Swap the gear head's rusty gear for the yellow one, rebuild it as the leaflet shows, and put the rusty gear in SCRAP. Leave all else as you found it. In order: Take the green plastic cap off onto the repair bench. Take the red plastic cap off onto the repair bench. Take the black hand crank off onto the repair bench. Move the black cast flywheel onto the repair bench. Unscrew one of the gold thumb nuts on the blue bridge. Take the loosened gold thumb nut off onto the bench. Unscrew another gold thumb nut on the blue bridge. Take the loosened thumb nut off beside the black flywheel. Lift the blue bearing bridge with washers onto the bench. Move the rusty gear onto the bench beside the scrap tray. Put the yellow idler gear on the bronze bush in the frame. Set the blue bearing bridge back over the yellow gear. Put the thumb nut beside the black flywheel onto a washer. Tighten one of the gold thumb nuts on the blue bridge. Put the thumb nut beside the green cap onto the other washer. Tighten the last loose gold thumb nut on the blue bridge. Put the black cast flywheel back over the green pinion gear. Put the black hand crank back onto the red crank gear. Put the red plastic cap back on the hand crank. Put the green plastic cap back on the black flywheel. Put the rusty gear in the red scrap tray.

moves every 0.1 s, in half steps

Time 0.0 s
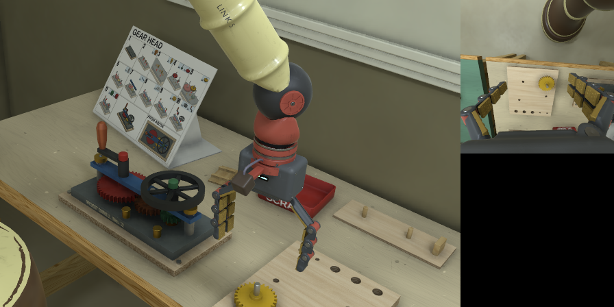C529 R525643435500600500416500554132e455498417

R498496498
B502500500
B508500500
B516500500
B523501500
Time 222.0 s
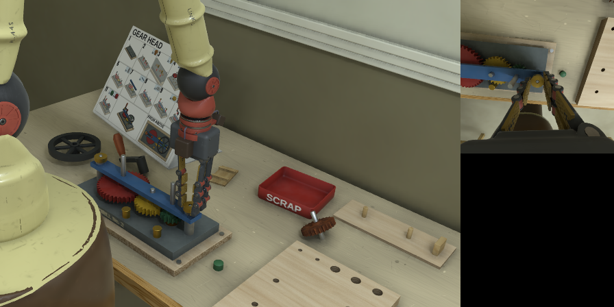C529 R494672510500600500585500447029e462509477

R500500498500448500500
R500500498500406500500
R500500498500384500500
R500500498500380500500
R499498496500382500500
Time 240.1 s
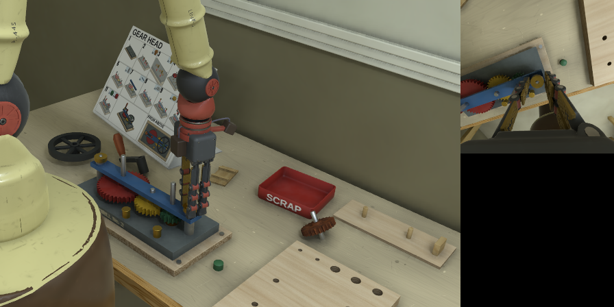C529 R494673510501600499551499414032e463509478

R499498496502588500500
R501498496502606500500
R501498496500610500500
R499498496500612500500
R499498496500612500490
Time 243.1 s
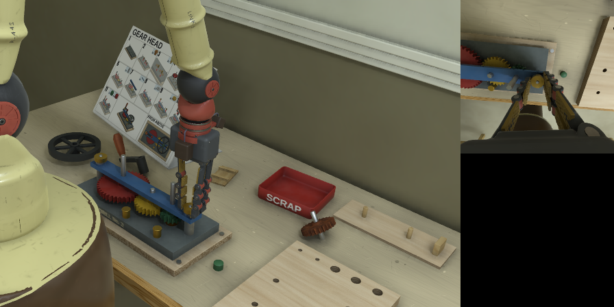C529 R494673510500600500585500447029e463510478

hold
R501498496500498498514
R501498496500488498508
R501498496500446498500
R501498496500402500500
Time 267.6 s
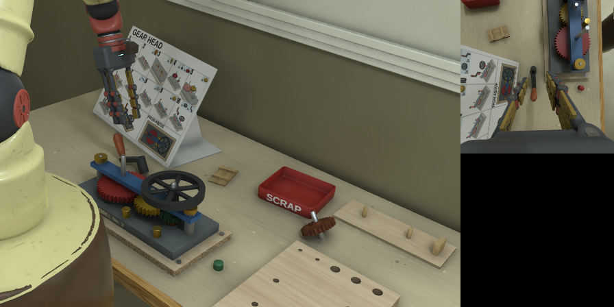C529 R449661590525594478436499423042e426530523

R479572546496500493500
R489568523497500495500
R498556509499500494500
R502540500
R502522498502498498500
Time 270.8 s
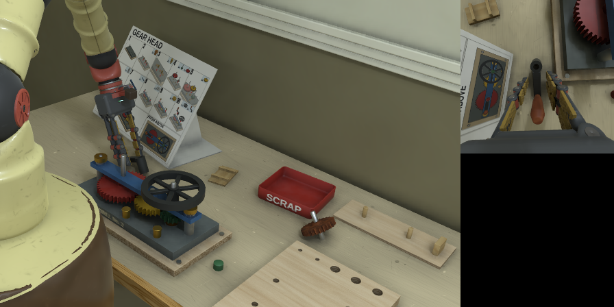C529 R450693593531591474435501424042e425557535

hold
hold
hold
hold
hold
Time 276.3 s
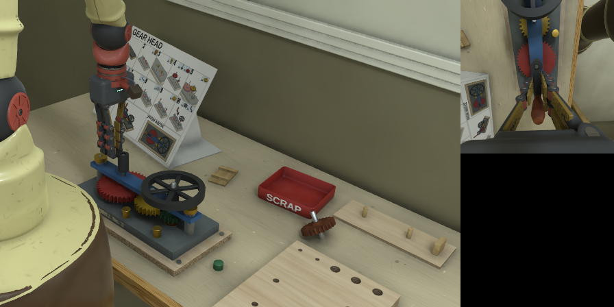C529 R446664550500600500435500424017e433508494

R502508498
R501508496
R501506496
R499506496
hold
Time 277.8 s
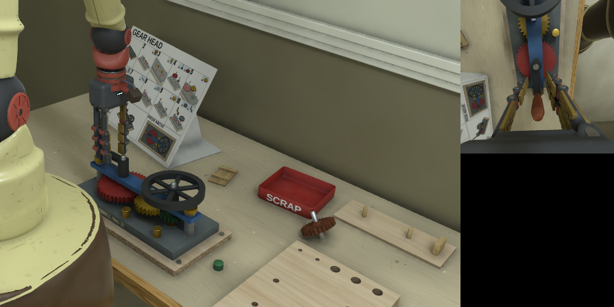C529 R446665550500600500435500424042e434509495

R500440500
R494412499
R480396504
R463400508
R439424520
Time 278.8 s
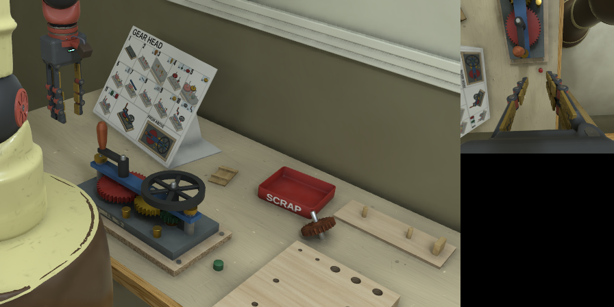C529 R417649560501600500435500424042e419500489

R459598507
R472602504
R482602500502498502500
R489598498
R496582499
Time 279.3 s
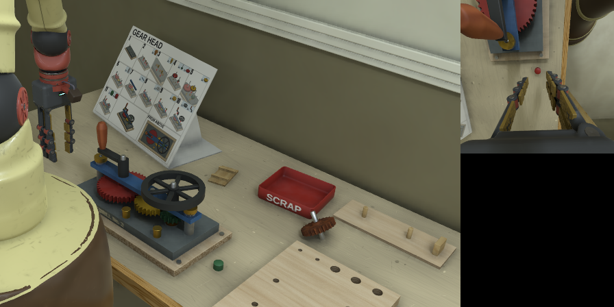C529 R411676561500600499435500424042e415517505

R497566497
R499542496
R501524494
R502508498
hold
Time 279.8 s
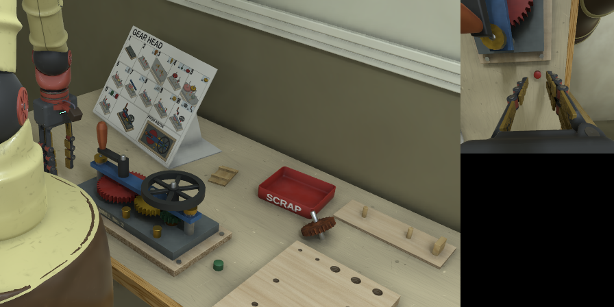C529 R411685561500600500436500424042e414524511

hold
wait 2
R499504496
R499514496
R501528496
R501538496
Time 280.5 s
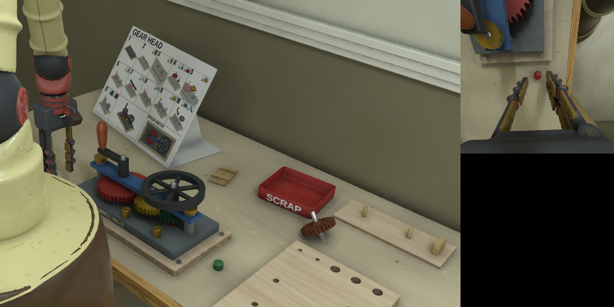C529 R411689561500600500435500424042e414527513

R501536496
R500528498500500500500
R499518496
R501510496
hold
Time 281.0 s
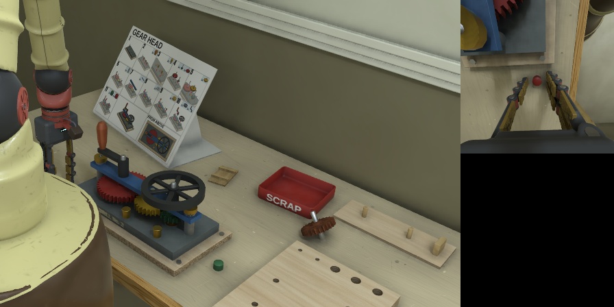C529 R411697561500600500435500424042e414533517

hold
hold
R500496498500500500470
hold
hold
hold
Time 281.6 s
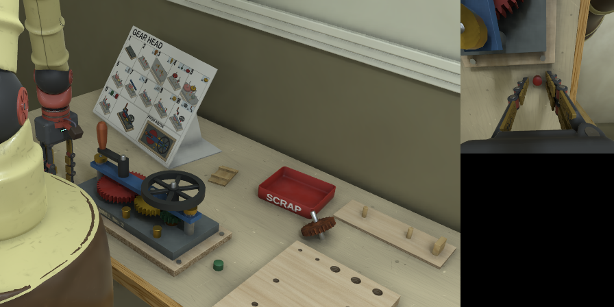C529 R411697561500600500435500424037e414533517

hold
hold
hold
hold
hold
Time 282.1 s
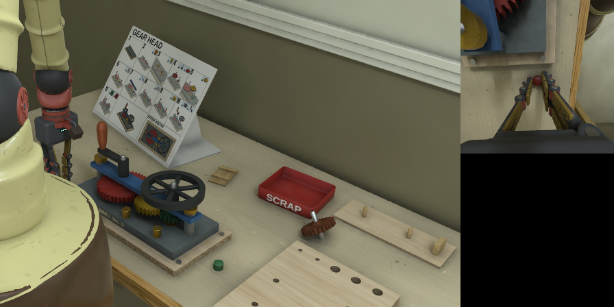C529 R411697561500600500436500424020e414533517

R501498496500500500490
R501490496
R502478498
R502456500
R502430498
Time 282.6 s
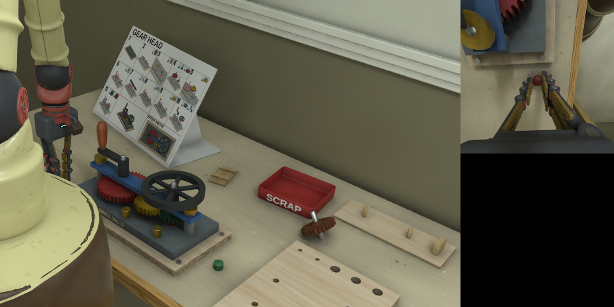C529 R411692562500600500436500424020e414530515

R503410495
R507398494
R511394493
R517394492
R524396488
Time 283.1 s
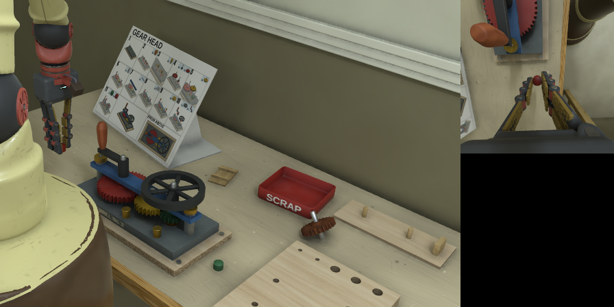C529 R413666560500600501435500424020e416511500

R530398487
R541404483
R554412478
R569428470
R582450465
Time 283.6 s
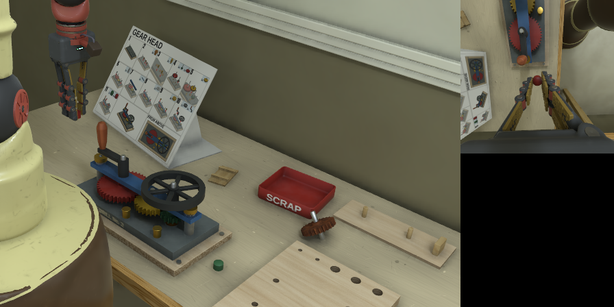C529 R426642555500600500435500424020e423497483

R592474461
R596496460
R586518462
R569540468500500498500
R548554477
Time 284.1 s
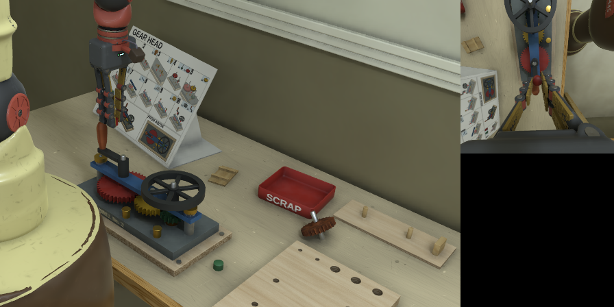C529 R449644546499600500435499424020e432496479

R529558483
R514552491
R506542492
R503528495
R501516496
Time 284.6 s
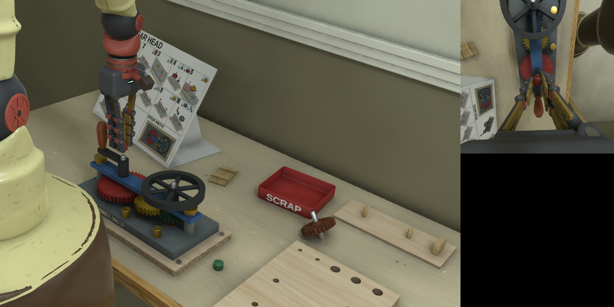C529 R453657544500600499435500424019e436503487

R501508496
hold
hold
hold
hold
R502500498
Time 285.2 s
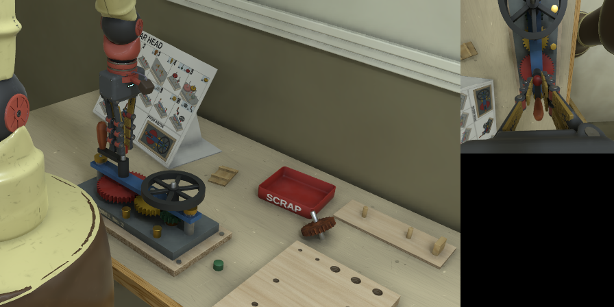C529 R453658544500600500435500424019e436503487

R502502498
R502506498
R500508498
R499508496
R502508498
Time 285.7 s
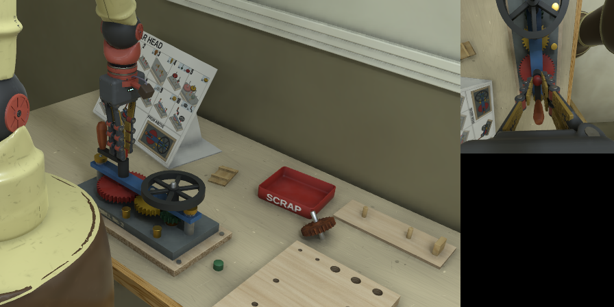C529 R453661544500600500435500424019e436505489

R502508498
R502508498
R500508498
R499508496
R499512496
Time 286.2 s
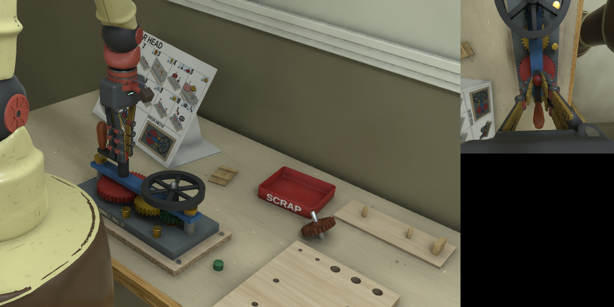C529 R453663544500600500435500424019e437506491

hold
hold
R502502498
R501496496
R499494496
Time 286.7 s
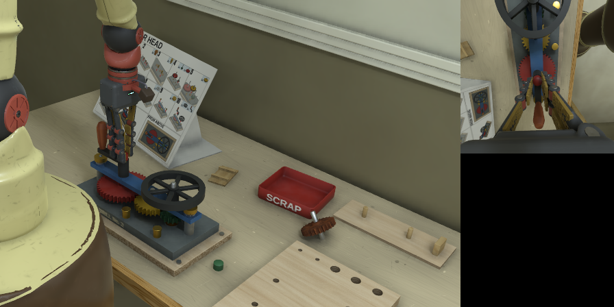C529 R453663544500600499436500424019e437506491

hold
hold
hold
hold
R502494498500500500522
hold
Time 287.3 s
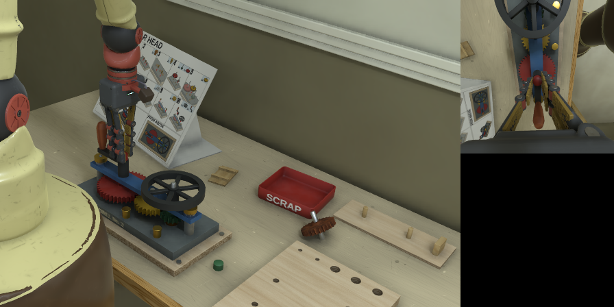C529 R453663544500600500436500424019e437506490

hold
hold
hold
hold
hold
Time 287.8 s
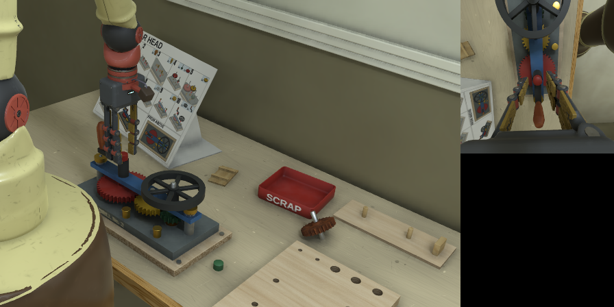C529 R453663544500600500436500424042e437506490

hold
R499490496
R499478496
R506464492
R517452484
R534454468
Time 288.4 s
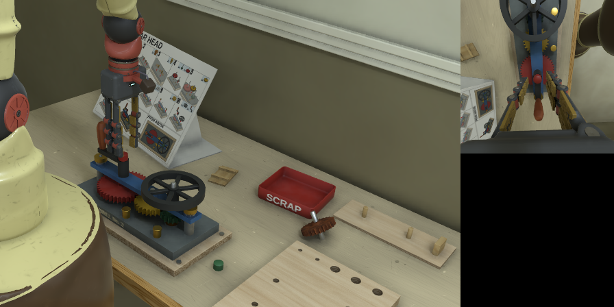C529 R454656543501600500435500424042e436502485

R557468450
R571484435500500502500
R577492432
R578494429
R576494430
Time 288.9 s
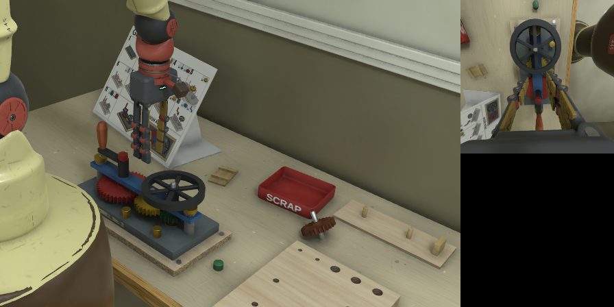C529 R473652527499600501436500424042e443498474

R576496430
R577498432
R579504431
R579512431
R575526432
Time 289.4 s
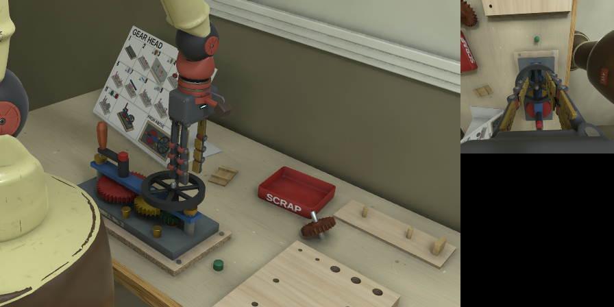C529 R494653509499600501436500423042e453498467

R570540437
R561556443
R551572452
R537580463
R523582476
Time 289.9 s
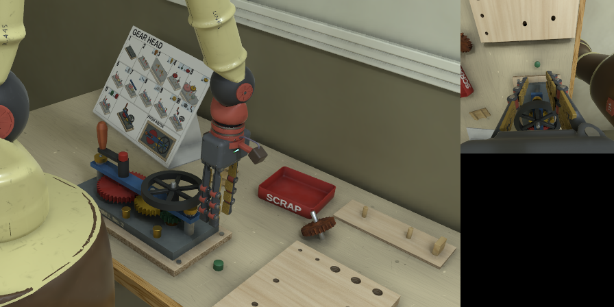C529 R510669495499600500436499423042e470508468

R511576485
R505562493
R499544496502498498500
R498528498
R496514499
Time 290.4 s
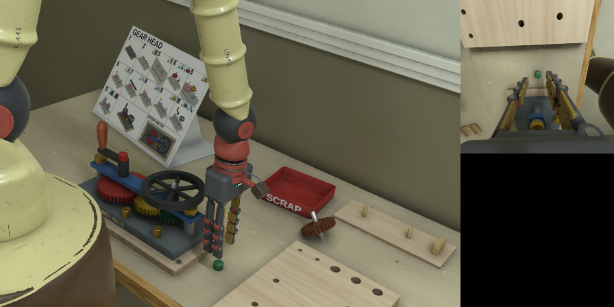C529 R512685493499600500436500423042e479519472

hold
R498498500
hold
hold
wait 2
R496498501
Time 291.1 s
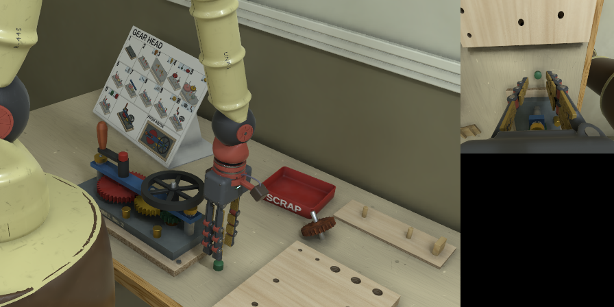C529 R512686493500600501436500423042e480520472

hold
hold
hold
R498504498
R498512498500502498500
R497526497
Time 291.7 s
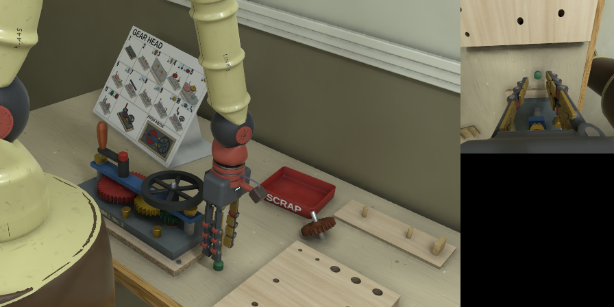C529 R511687494500600500436500423042e480521473

R495534497
R495534497
R498526498
R498516498
R498508498
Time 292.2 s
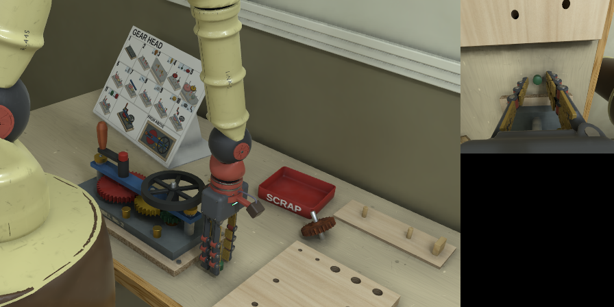C529 R511696493500600500436500424042e484528476

hold
hold
hold
R498498498500500498470
hold
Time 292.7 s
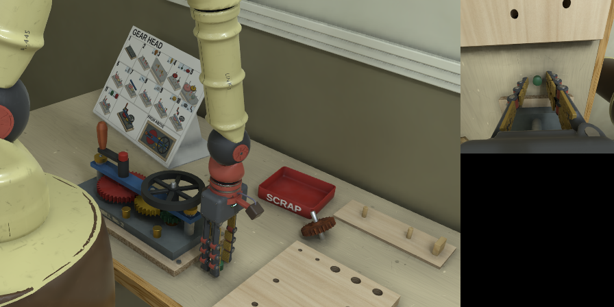C529 R511696493501600500436501424042e484528476

R498498500500500500500
hold
hold
hold
R498496498
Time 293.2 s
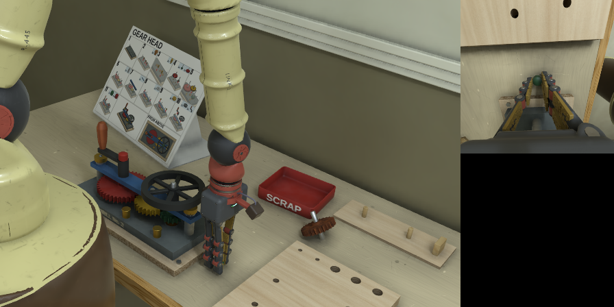C529 R511696494501600500436500424020e484528476

hold
hold
hold
R500490498
R498476498
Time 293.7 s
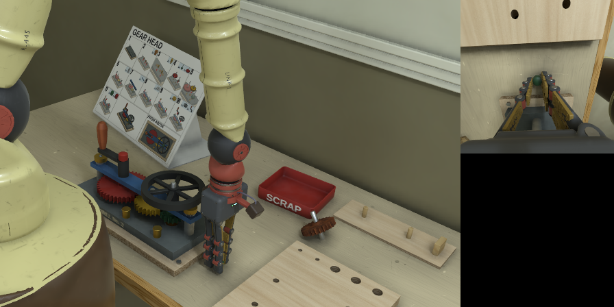C529 R511695493501600500436501424020e484528476

R496454501
R494428501
R491406506
R484396512
R478396519
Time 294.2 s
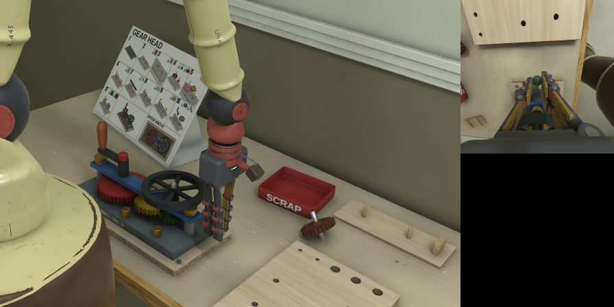C529 R509673495502600501435501424020e473512470

R467402528
R454416541
R442432552
R433450558
R431466558
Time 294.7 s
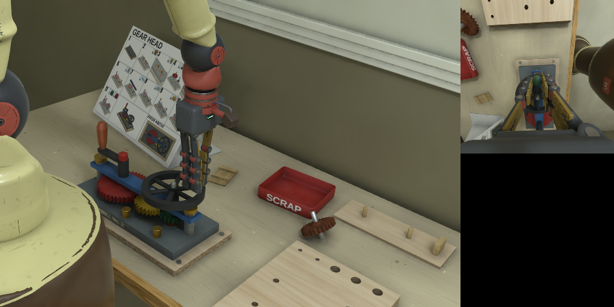C529 R495655508502600500436501424020e455499467

R438482555
R447492547
R458504534
R474518520
R488522509
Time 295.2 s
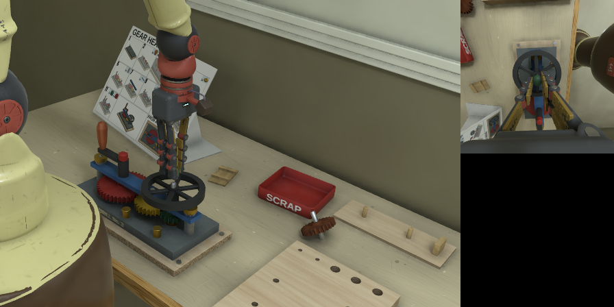C529 R484656518501600500436500424020e449499472

R496518501
R500508498
hold
R499498496
R499498496
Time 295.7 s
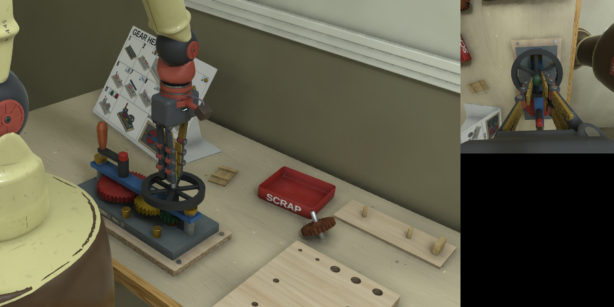C529 R483658518501600500436501424020e450501474

hold
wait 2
R502498498
R503498495
hold
hold
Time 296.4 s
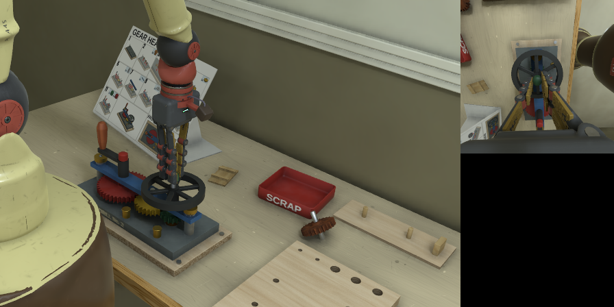C529 R484658518501600500436501424020e451501474

R500496498
hold
R500498498
R500502498
R500506498
R500508498
R499508496
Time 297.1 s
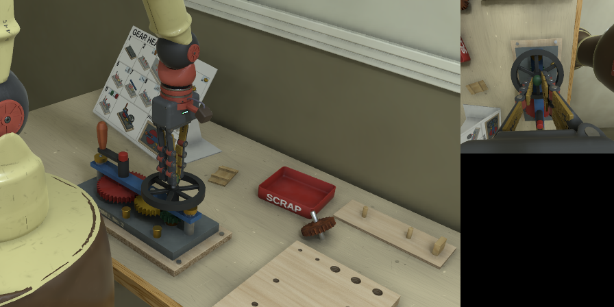C529 R484660518501600500436500424020e451502475

R499508496
R500508498
R500510498
R500508498
R500508498
